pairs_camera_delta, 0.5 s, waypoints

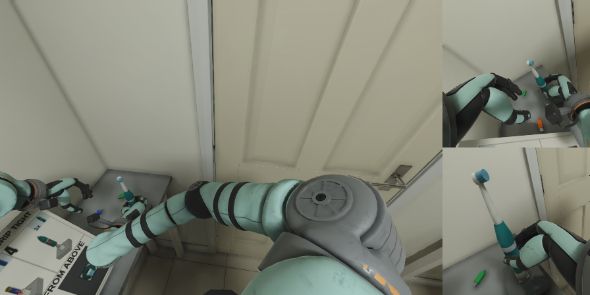R -323 196 656, -56 -11 82, 78 -40 48, 21, tips 12 22 104, 17 55 105, 3 55 105. L -386 153 504, 16 75 64, 11 63 -77, 33, tips 13 -17 104, 21 -62 106, 5 -62 106. Base. Camera 676, 1 -77 -64

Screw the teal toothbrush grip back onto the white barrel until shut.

R: position x=-1 y=+0 z=+0 rotation rx=-0.2 ry=-6.6 rz=-5.8 grip=+6 thumb thumb_x=+0 thumb_y=-4 thumb_z=+0 index index_x=+0 index_y=+4 index_z=+0 middle middle_x=+0 middle_y=+3 middle_z=+0 | L: position x=-1 y=+0 z=+0 grip=+1 thumb thumb_x=+0 thumb_y=+0 thumb_z=+0 | base forward=+0 left=+0 turn_left=+0.0
